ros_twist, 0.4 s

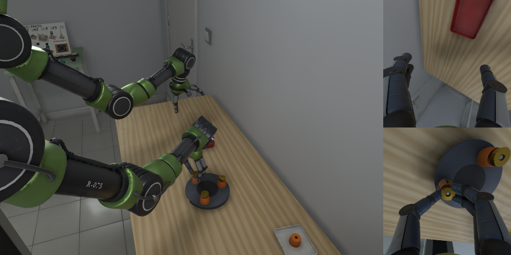R 549 126 65, 5 -12 -99, 35 -93 13, 15, tips 0 -17 143, 12 16 146, -12 15 145. L 688 443 195, 45 16 -88, -89 4 -45, 126, tips 0 75 145, 12 -74 147, -12 -74 147. Base. Camera 204 -536 817, 37 73 -58, 89 -46 -2

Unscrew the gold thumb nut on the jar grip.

right_twist: {linear: {x: -0.003, y: -0.003, z: 0.000}, angular: {x: -0.01, y: 0.00, z: 2.21}}
right_gripper: {position: 0.000}
right_thumb: {thumb_x: 0.000, thumb_y: -0.004, thumb_z: 0.002}
right_index: {index_x: 0.000, index_y: 0.000, index_z: 0.000}
right_middle: {middle_x: 0.000, middle_y: 0.000, middle_z: 0.000}
left_twist: {linear: {x: 0.000, y: 0.000, z: 0.000}, angular: {x: 0.00, y: 0.00, z: 0.00}}
left_gripper: {position: 0.126}
left_thumb: {thumb_x: 0.000, thumb_y: 0.000, thumb_z: 0.000}
left_index: {index_x: 0.000, index_y: 0.000, index_z: 0.000}
left_middle: {middle_x: 0.000, middle_y: 0.000, middle_z: 0.000}
cmd_vel: {linear: {x: 0.000, y: 0.000}, angular: {z: 0.000}}
